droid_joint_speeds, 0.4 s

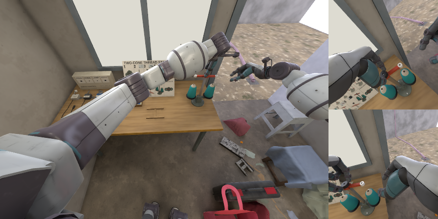R joints 66 53 -58 80 83 -38 40, 851 -299 281, 12 66 -74, 98 -17 0, 20, tips 21 30 153, 23 86 154, 8 54 93. L joints 76 5 -62 70 27 -85 57, 849 -129 290, 0 1 -100, -100 -7 0, 9, tips 15 -38 153, 28 -78 155, 9 -55 88. Torso joints 558. Base. Camera 117 15 752, 61 13 -78, 20 -98 0

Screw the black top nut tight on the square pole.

[0.00, 0.00, 0.00, 0.00, 0.00, 0.00, 0.00, 0.83, 0.000, 0.000, 0.000, 0.000, 0.000, 0.000, 0.000, 0.000, 0.000, 0.00, 0.00, 0.00, 0.00, 0.00, 0.00, 0.00, 0.87, -0.009, 0.039, 0.006, 0.002, -0.038, 0.008, 0.000, 0.000, 0.000, 0.000, 0.000, 0.000, 0.000]
